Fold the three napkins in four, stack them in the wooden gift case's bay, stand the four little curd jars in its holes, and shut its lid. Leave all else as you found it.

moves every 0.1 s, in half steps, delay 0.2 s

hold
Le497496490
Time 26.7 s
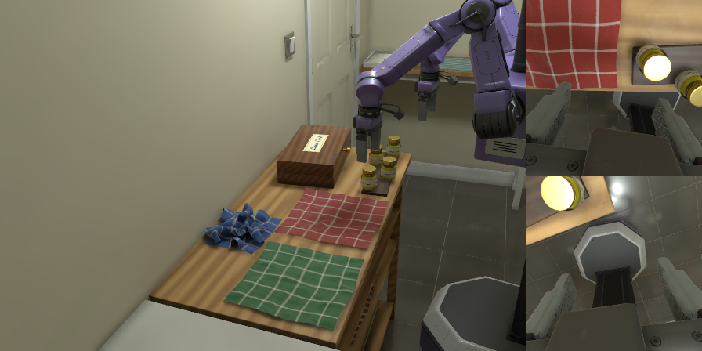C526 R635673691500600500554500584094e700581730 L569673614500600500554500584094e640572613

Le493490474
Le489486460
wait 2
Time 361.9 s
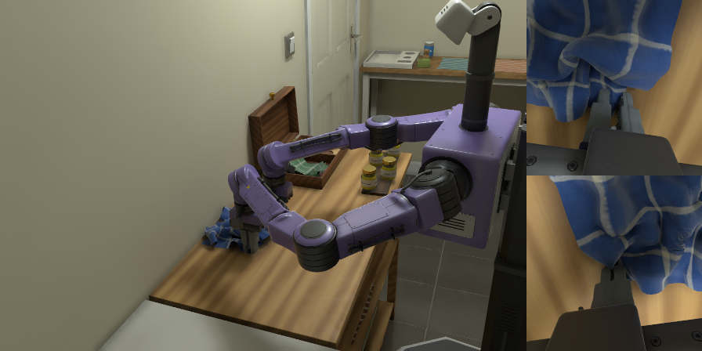C526 R496713588499600500408499539002e577652609 L477713551499600499589500455012e518661478

hold
hold
L500508500
L500508500499500498497
hold
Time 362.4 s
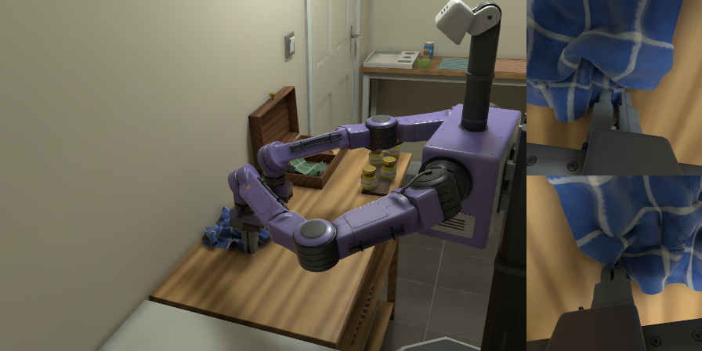C526 R496713588499600500408499539002e577652609 L477713551500600499590500455009e518661478

L499510498499500498503
hold
L500510500500502500495
hold
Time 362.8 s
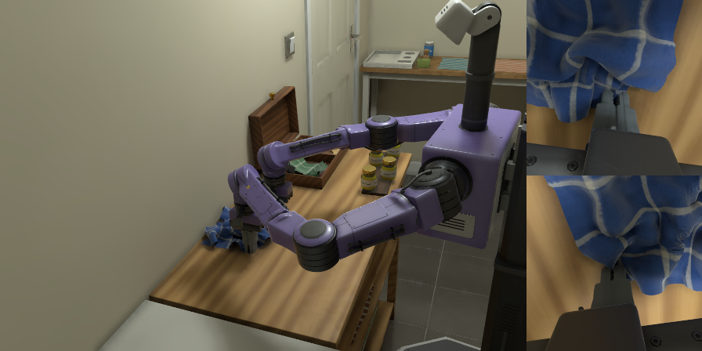C526 R496713588499600500408499539002e577652609 L477713551500600499590500456005e518661478

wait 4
L500508500
hold
hold
R499498503500502500500 L501500497
R501488502 L503490496499498498500
R505472504499504498500 L506474494
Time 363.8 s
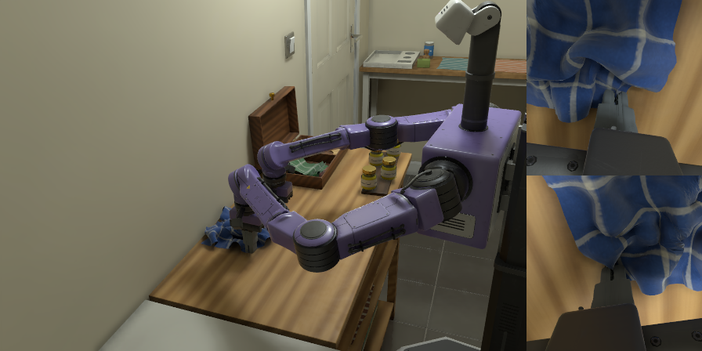C526 R496713588499600500408499539002e577652609 L477713551500600500589500455002e518661478

R509454504499506498500 L509456495499496498500
R514442508 L512442493500496500500
R517436511499504498500 L512436493
R519434517 L512434493500498500500e500474491
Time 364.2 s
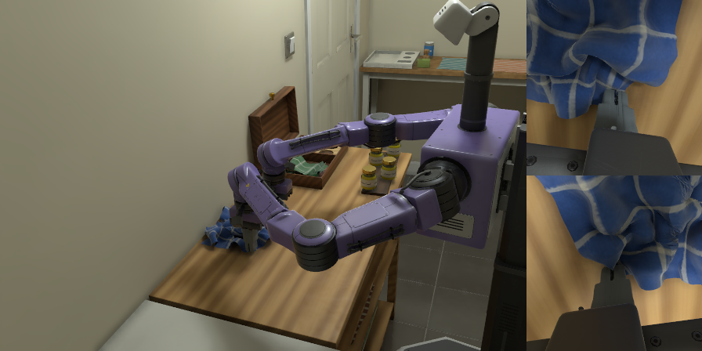C526 R496710589499600500409499541002e577650611 L477710551500600499590499456002e518659477

R520432519 L513434495500498500500e498476497
R522432520 L515432494e498474497
R523432521 L515432494500498500500e501474493
R524434523500498500500 L515432494e500474496
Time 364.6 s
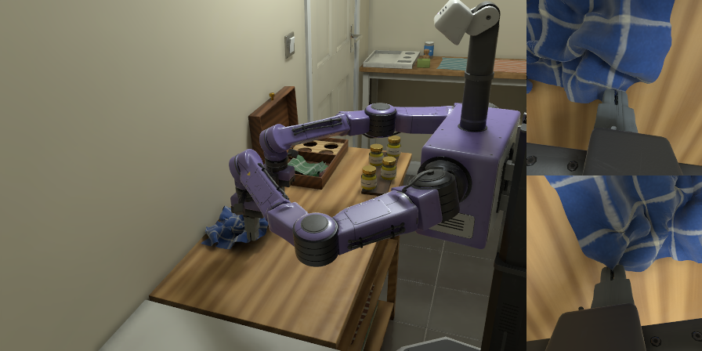C526 R499698591500600500409500542002e579644620 L480698550500600500590500457002e518654475

R524434523e510472538 L513434495500498500500
R525436525 L512434498
R525436525499498498500 L514436501499498498500
R525434525 L515434503
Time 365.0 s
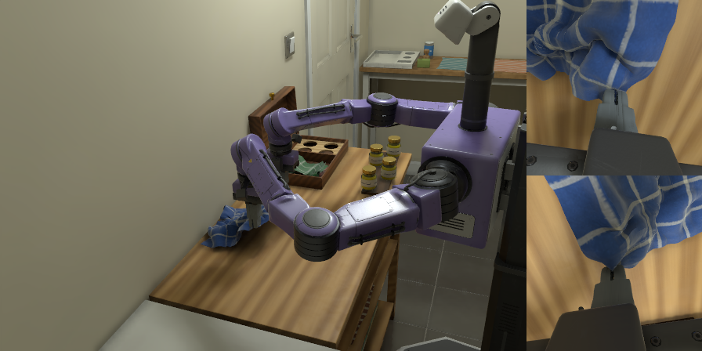C526 R503688595499600500409500542002e581639627 L482688548500600500591500458002e518650475

R525434525 L517436506500498500500
R524436528 L518436508
R526436527e517470527 L520436512
R526436527 L521436513
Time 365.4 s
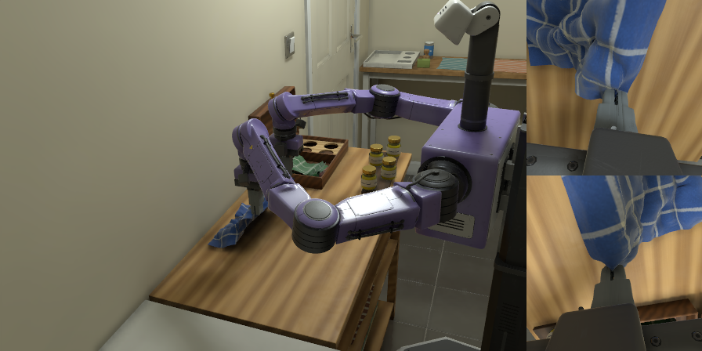C526 R506677599500600499409500541002e583633632 L484678549501600500591499459002e517644476

R527436528 L521438518
R525438529 L521438518
R526438531 L522438520
R526438531 L521436521e499460523
